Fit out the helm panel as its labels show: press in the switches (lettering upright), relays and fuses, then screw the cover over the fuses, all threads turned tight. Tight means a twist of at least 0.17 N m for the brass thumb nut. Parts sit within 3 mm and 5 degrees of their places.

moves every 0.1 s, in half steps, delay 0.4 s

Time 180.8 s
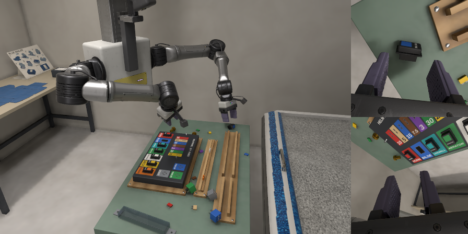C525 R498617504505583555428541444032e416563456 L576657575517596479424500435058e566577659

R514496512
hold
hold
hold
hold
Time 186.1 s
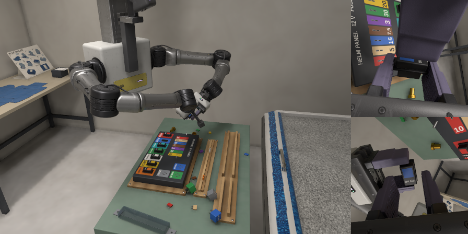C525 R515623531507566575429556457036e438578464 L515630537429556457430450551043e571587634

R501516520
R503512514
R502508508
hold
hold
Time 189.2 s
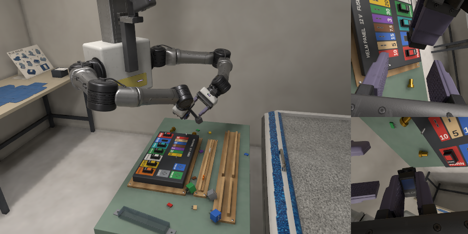C525 R509626530506579561438551441020e437572463 L524623536425556465435444550058e571586635

R443572505452468499500 L510492461517510504500
R467562502466476501500 L504498483
R486550500479486503500
R494530501
R500516500
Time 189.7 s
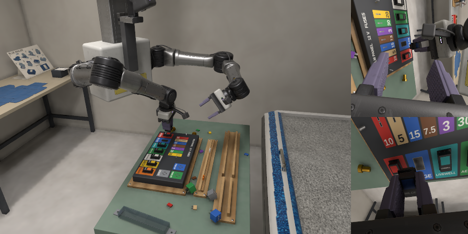C525 R489643529501599513466513407020e442555469 L532615515416553490448427544058e568582603

R500506500
hold
hold
hold
hold
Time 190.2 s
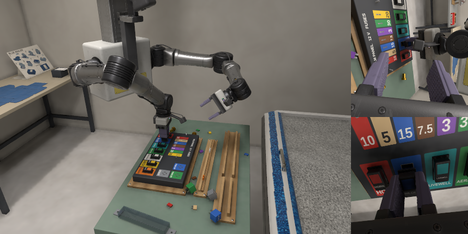C525 R486653529499600500474500403020e451556475 L532615514416553491449426544058e567582599

R500506500
R502510501
R502512501
R500514500
R498514499e507506507
R500514500
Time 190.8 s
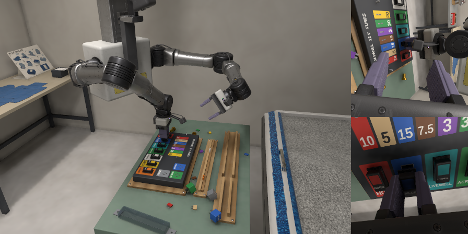C525 R486654529499600500474500403020e451557475 L532615514416554491448426544058e567582599

R500516500
R498518499
R497520501
R497526501
R496528499
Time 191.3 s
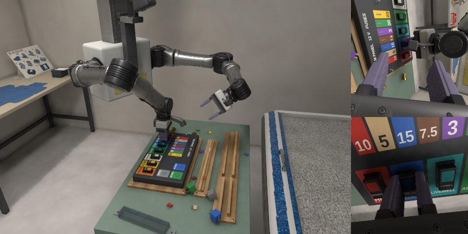C525 R486657529499600500474500403020e453559476 L532616514416553491448426544058e567583599

R496526499
R497518501
R498508499
R500500500
R500496500
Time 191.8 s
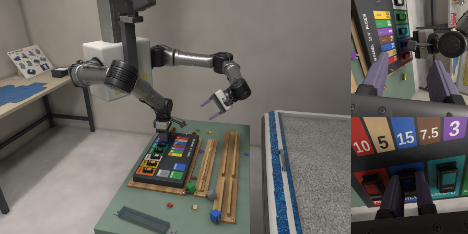C525 R486658529500600501474501403020e453560475 L533615513416554491448426544058e567582599

hold
hold
hold
R500494500499500502511
hold
hold
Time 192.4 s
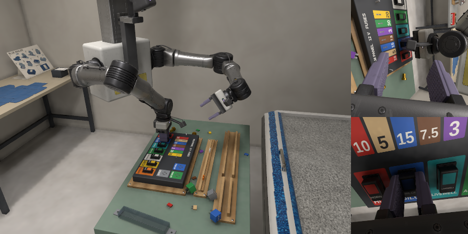C525 R486658529500600501474500403020e452560475 L532615514416553491448426544058e567583599

hold
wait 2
R500500500
R500490500
R501474496
R504458483497506498500e482462498
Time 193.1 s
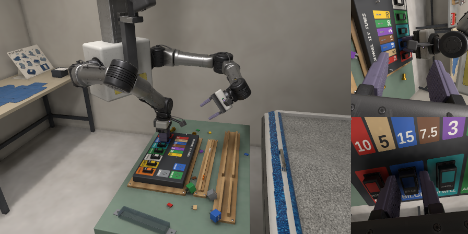C525 R486657529499600500474500403031e452560475 L533615514416554491448426544058e567582599

R511448466493510493506e471452493 L498500496
R523452434491514492500e458458484 L482500480
R534462400490520490500e449468475 L465500466
R536472382489520488500e445492467 L458500459
R537480380489518488500e442516461 L464500464
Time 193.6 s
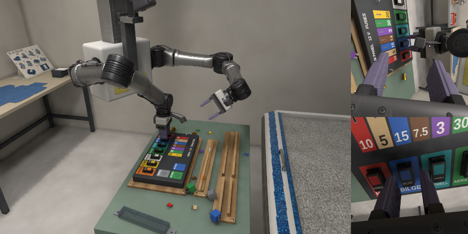C525 R487650527501600498471499404031e450555475 L532616514416553491448426544058e567583599

R539488382489518488500e452522467 L477500480
R541490383489516488500e464520475
R544494382491516489500e467536473
R542498381491516489500
R539500379492516487500 L500502500
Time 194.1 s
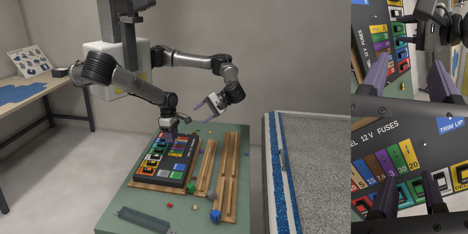C525 R496642498510599488455494411037e436550467 L524616505416553491449426544058e564583591

R542500381490516486500
R542506381490516486500
R544508382493514486500
R542510384493514486500e521538502
R545514383491516484500e529542507
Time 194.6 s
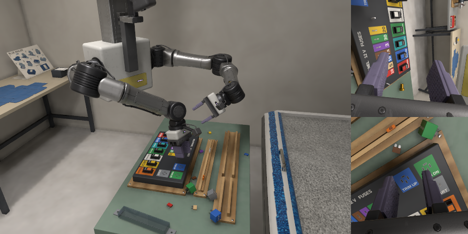C525 R508640465518596478441493420037e428558461 L523615505416554491448426544058e564583591

R547522387492516483500e538554511
R547528392492516483500e545562519
R536534418493514486500
R528534449493510488500
R520530475
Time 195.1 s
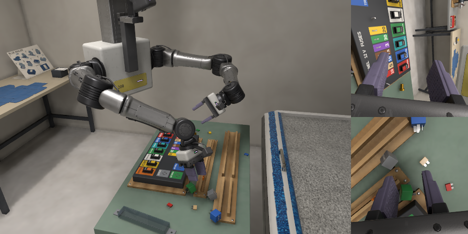C525 R519643433526591468429496430037e432568461 L523615505416553491448426544058e564583591

R511520491 L500500500
R507512497
hold
hold
hold
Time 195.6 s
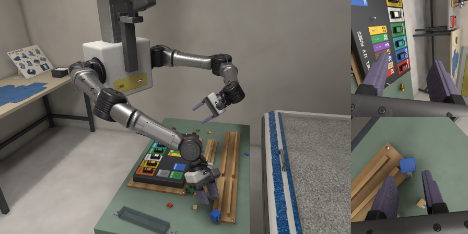C525 R527651416531587462422500437037e442583466 L523616505416554491448426544058e563583590

hold
R502500501
hold
R502500501
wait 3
R500476500
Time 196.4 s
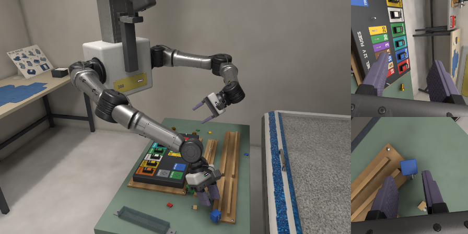C525 R527652416532587461422500437037e443584467 L523615505416553491448426544058e563583590

R500452500
R499442497
R500450500
R500470500
hold
R500498500
hold
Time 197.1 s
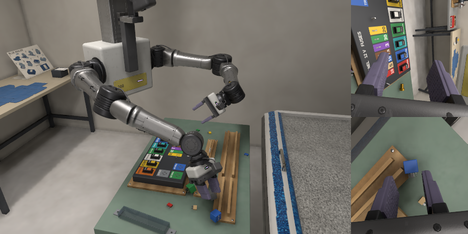C525 R528644416532587461422500437037e442579465 L524615505416553491448426544058e563583590

B501501500
B508505500
B521512500
B534520500
B542525500
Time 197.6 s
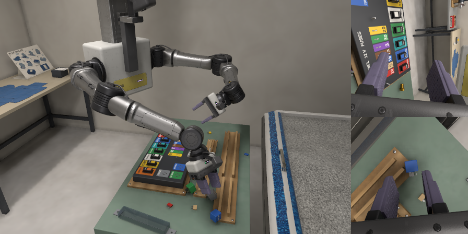C525 R527640416532587461422500437037e441576465 L524615505416553491448426544058e563583590

B543525500
B537522500
B526516500
B512507500
hold
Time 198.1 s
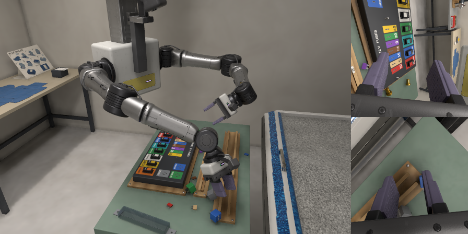C525 R542640412532587461422500437037e456576461 L538615501416554491448426544058e578583586

hold
hold
hold
hold
hold
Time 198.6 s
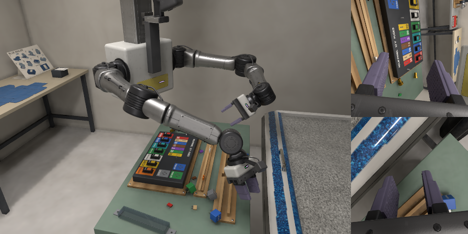C525 R556639408532587461422500437037e469577457 L552615497416554491448426544058e592583583

hold
R472504505512500508505 L497500498511492498500
R439508512522500517500 L493498496526484494500
R403518514531500526500 L485494490539476493500
R387530518534500528500 L478490485547468491500
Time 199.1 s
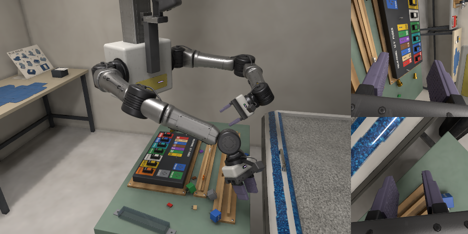C525 R555640408532587461422500437037e469577457 L551615497416553491448426544058e591583583

R412542515530500523500 L477488484549464488500
R447546510523500516500 L475488483549464488500
R481538504512500508500 L477488484547462488500
R496522499 L475488483547460488500
R500512500 L473488482545458487500e474444470
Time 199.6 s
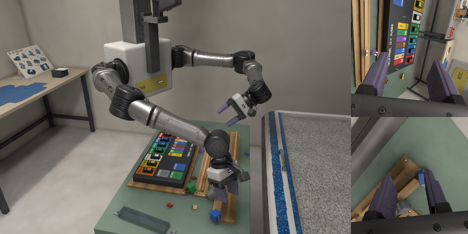C525 R537643411516597480422500437042e458575452 L549614495420560492439421512058e590576580

L473488482544458489500e470440470
R501502498 L475488483542456488500e467442473
L478490485541456486500e468450476
L487492491531464490500
L493496496522474493500
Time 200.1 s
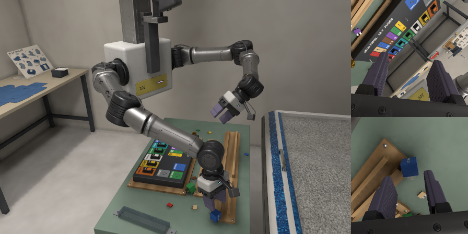C525 R530652412509599490422501437042e456580451 L541611491431572495437436455058e585562573

L497500498511486495500
L498500499504496498500
hold
hold
hold
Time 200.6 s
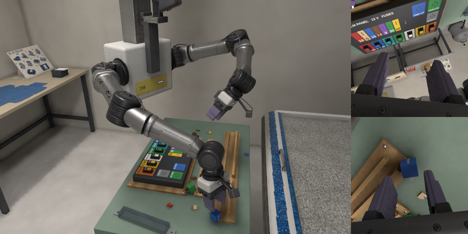C525 R530652412509599490422501437042e457581451 L537609487440580496456463419058e578550567

hold
R497500501
hold
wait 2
R496508507502500501500
R490516515
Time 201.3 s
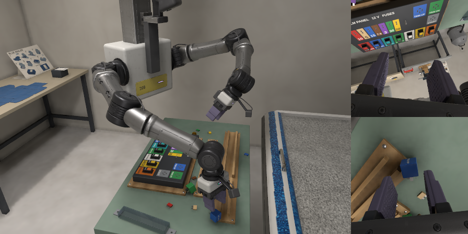C525 R530652412509599490422501437042e456580451 L537609487441580497457465417058e577549566

R488526518
R490534515
R496534507
R499528502
R501518498
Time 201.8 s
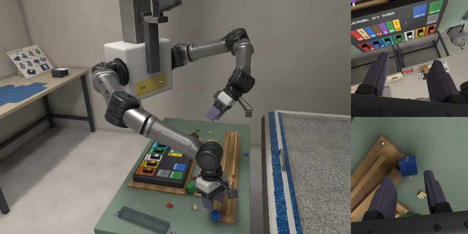C525 R529654414509599491422501437042e455581451 L537609487441580497457465417058e577550566

R501512498
R503506499
hold
hold
R500500500500500500460
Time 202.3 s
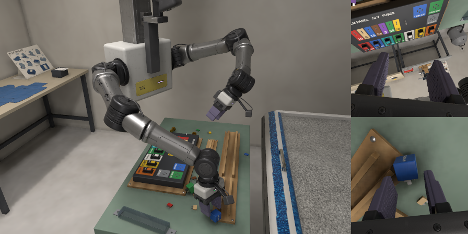C525 R528661416509599491422501437042e455585451 L537609487441580497457465417058e577550566

R500500500500500500460
R500500500500500500460
hold
R500500500500500500460
hold
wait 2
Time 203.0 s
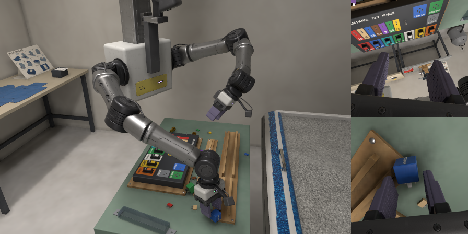C525 R528662415509599491422501437035e455585451 L536609487441580497457465417058e577549566

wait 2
R500486500 L484522499500500500486
R499472502503498499500 L467544499
R498456506508490496500 L461552498
R497448519516480491500 L465546498
R497446547524464482500 L477532499
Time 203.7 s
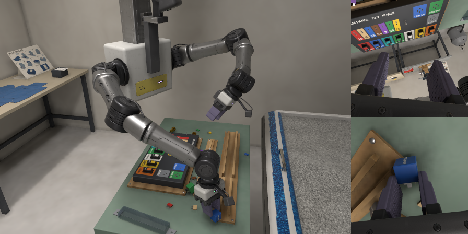C525 R528662416509599491422501437027e455585451 L536609487441580497457464417058e577550566

R494450573530452474500 L487518501
R490456590530450470500 L494510501
R489462599531450465500e434510487
R488466603530450462500e438518492 L500500500
R489468606529452457500
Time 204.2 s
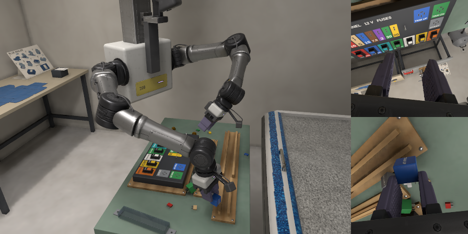C525 R527649423519598508438518424027e448580448 L528621487441580497457465417044e575554562

R489474606527454453500
R486476606524456451500
R487476605523460448500
R487478602523464445500
R488480596520468441500
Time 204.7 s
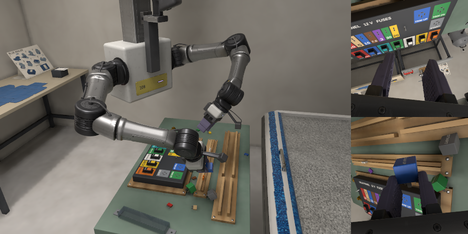C525 R524639450539580546490553416027e430584445 L527622487441580497457465417044e575555562

R488480586520472441500
R490486561516480451500
R495492535512486465500
R499494519507492478500
R500498507503496488500e499510502
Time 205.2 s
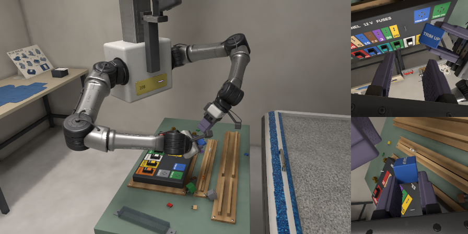C525 R520632478550545574548558433027e417599447 L527622487441580497457465417044e575555562

R499500502502498494500
hold
hold
hold
L494508498500502500500
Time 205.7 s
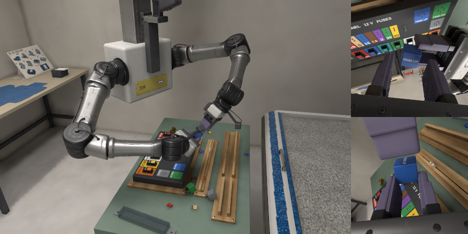C525 R519631485551526582567548443027e415609450 L527622487441580497457465417044e575555562

L485516497
R500500500 L482520498
L484518499
L488514499
L493510500
hold
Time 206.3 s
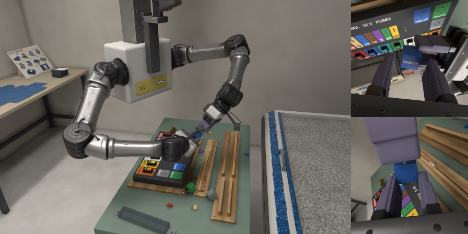C525 R519631485551525582567548444027e415609450 L526623486440580497456465418044e575556561

hold
L500500500500500500460
L500500500500500500460
L500500500500500500460
hold
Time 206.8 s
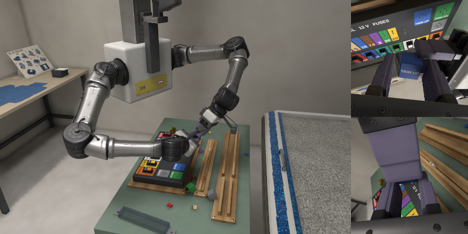C525 R519631485551525582567548444027e415609450 L523627486441580497456465418044e574558559

hold
L501500498500500500463
hold
L500500500
hold
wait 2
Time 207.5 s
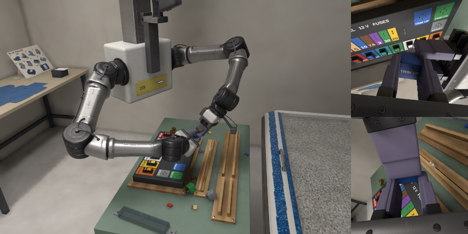C525 R519631485551525582567548444027e415609450 L523627486441580497456465418027e574558559

hold
R500500500501500498515
hold
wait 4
R496498495 L503494499
R490494486 L510484500
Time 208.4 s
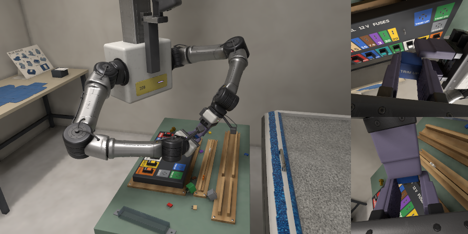C525 R519631485551525582567548444034e415609450 L523627486441581497456465418027e574558559

R482492473 L524480490501500498500
R471490461 L540482474502498494500
R449490454 L541492446504492483500
R423492453 L535508420510486468500
R404494459 L503530417512482457500
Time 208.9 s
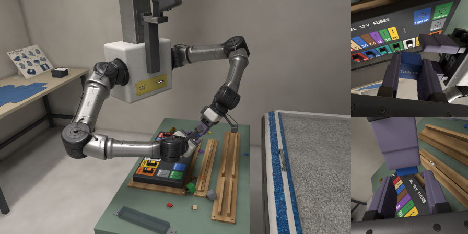C525 R518630483551524582567548444042e414609450 L525625486441580497456465418027e574557560

R396498468e413468514 L462552435511478452500
R395504477 L431566466508478452500e411506439
R396506483 L416568492505480457500e435522456
R410506487 L413566514504482466500e454528469
R430506493 L414560531502486472500e467528478
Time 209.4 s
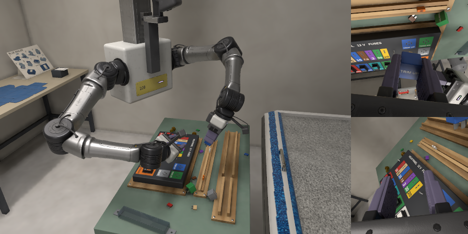C525 R499628471551525582567548444042e399605451 L531627469463593499459482410027e561556548

R457504495 L428552538501490481500e481528485
R484502499 L452538535501492488500e494524494
L474528524500496493500e501526496
L492520509e504524498
L497514501e504522498
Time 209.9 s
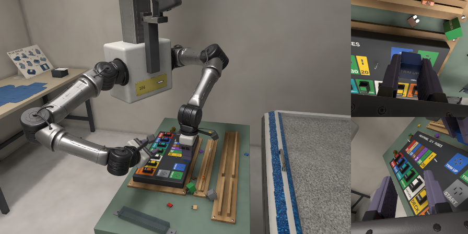C525 R475629467551524582567548444042e378596457 L508645471496600500471499404027e544561536

Le508514503
R500500500 L500502500
hold
L500500500
hold
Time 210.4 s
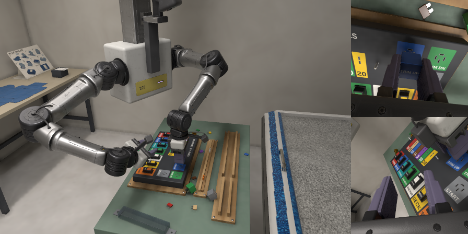C525 R474629467551524582567548444042e377595457 L503651475501600500474500404027e544568535

hold
L500504500
L497510501
L497512501e506520502
L498510499
L500510500e506520502
L500510500e508522503
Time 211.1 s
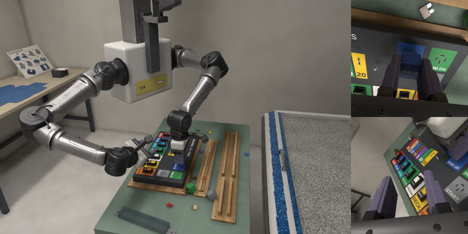C525 R474629467551524582567548444042e377595457 L503652475501600500474500404027e545569535

L502514501e506520502
L501520503e498510499
L501524503
L501528503500500500500
R499500502 L501530503
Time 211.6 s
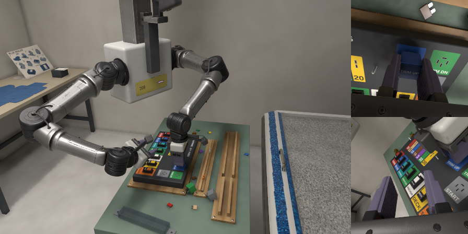C525 R474629467551524582567548444042e377595457 L503654475501600500474500404027e546574535

L501526503
L499528504
L501526503
L501516503
L501506503
L502500501
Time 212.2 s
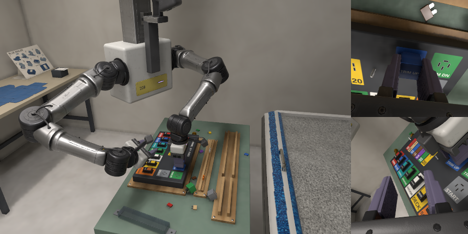C525 R474629467551524582568548444042e377595457 L503656475500600500474500404027e546575535

L500496500
L500494500
hold
hold
L500494500500500500512
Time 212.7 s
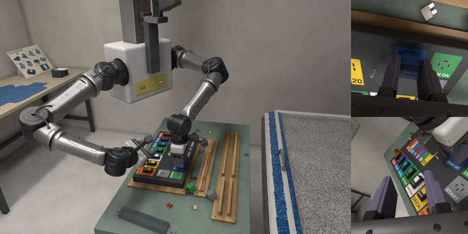C525 R474629467551524582567548444042e377596457 L503656475500600500474500404027e546575535

hold
hold
hold
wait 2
L500496500
L500488500
